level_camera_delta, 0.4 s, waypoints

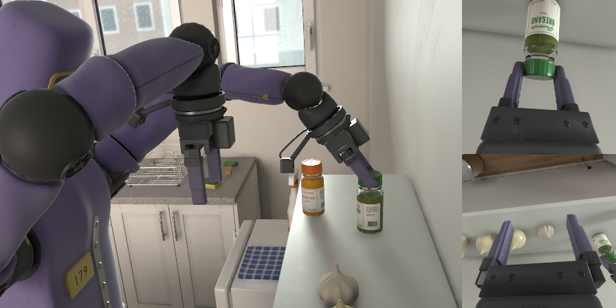R -53 225 575, 0 100 0, 22 0 98, 68. L 202 290 712, 56 82 -13, 22 0 97, 38. Camera 1809, -3 31 95, 100 9 0

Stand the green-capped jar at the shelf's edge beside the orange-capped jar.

R499500499 L499482500500500500490
